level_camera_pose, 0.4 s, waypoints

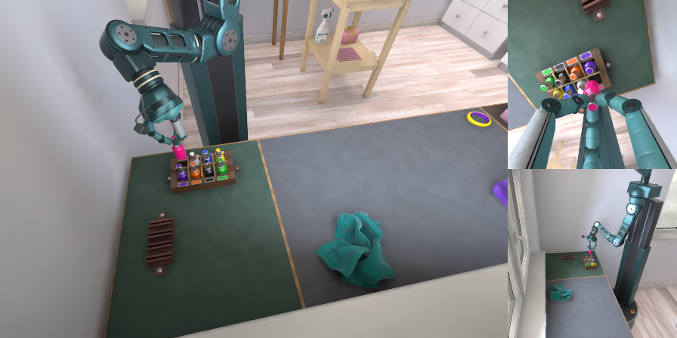R -220 464 447, 0 100 0, -76 0 65, 10, tips 0 -14 151, 12 7 152, -10 6 152. Base. Camera 622, -1 80 59, 100 1 0
R445616362500600500424500565010t500500500i500500500m500500500 B500500500

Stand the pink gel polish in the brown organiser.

R443634362499600500425500566021t500524485i469482474m532483474
